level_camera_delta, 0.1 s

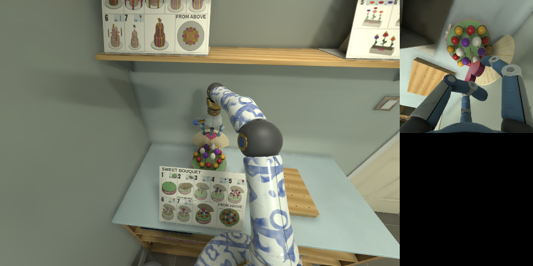R 60 500 575, -2 100 4, 11 -4 99, 57, tips 0 28 103, 36 19 149, -36 19 148. Base. Camera 1627, 0 64 77, 100 0 0

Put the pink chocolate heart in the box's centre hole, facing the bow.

R498515511493500498485t500500500i493499499m507499499
